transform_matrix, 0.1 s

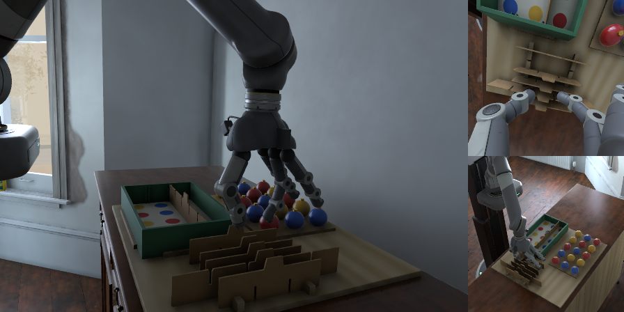R 532 -317 1082, -1 0 -100, 98 20 -1, 42, tips 0 -33 176, 30 124 158, 0 32 178, -30 124 157. Base. Camera 261 -821 1277, 40 90 -17, 91 -40 5
matrix: -0.200 0.980 -0.007 0.532 0.980 0.200 0.004 -0.317 0.005 -0.006 -1.000 1.082; gripper: 0.042; thumb: 0.000 -0.033 0.176; index: 0.030 0.124 0.158; middle: 0.000 0.032 0.178; ring: -0.030 0.124 0.157
base: 0.000 0.000 0.000

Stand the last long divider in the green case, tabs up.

matrix: -0.070 0.998 -0.001 0.536 0.998 0.070 -0.002 -0.344 -0.002 -0.001 -1.000 1.081; gripper: 0.043; index: 0.030 0.125 0.157; ring: -0.030 0.124 0.158
